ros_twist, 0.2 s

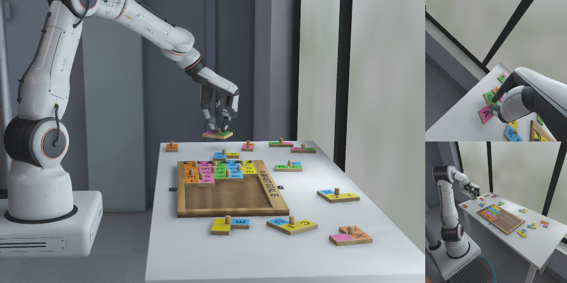R 521 452 69, 0 0 -100, 98 18 0, 0, tips 21 52 177, 23 79 179, 9 61 96, -14 57 86, -30 58 77. Base. Camera 384 -1474 448, 6 97 -22, 100 -6 0

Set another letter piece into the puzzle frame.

twist: {linear: {x: -0.014, y: -0.157, z: 0.061}, angular: {x: 0.00, y: -0.01, z: 0.16}}
gripper: {position: 0.000}
thumb: {thumb_x: 0.000, thumb_y: 0.000, thumb_z: 0.000}
index: {index_x: 0.000, index_y: 0.000, index_z: 0.000}
middle: {middle_x: 0.000, middle_y: 0.003, middle_z: -0.007}
ring: {ring_x: -0.003, ring_y: 0.003, ring_z: -0.007}
little: {little_x: -0.001, little_y: 0.000, little_z: -0.008}
cmd_vel: {linear: {x: 0.000, y: 0.000}, angular: {z: 0.00}}
